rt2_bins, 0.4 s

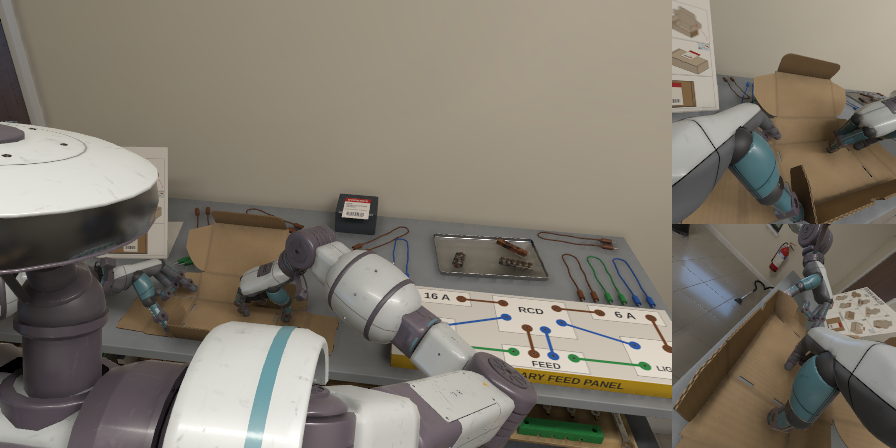R 688 -23 883, 20 0 -98, 6 100 1, 50, tips 21 10 153, 22 104 155, 8 55 93. L 668 171 905, -3 -69 -72, -100 5 -1, 78, tips 17 10 152, 21 -123 155, 8 -54 93. Base. Camera -223 -279 1711, 85 9 -53, 12 -99 3

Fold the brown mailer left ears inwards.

0 128 128 128 128 128 128 144 128 128 128 129 129 128 128 128 128 133 181 125 128 128 128 97 128 128 128 128 128 128 128 128 128 128 128 128
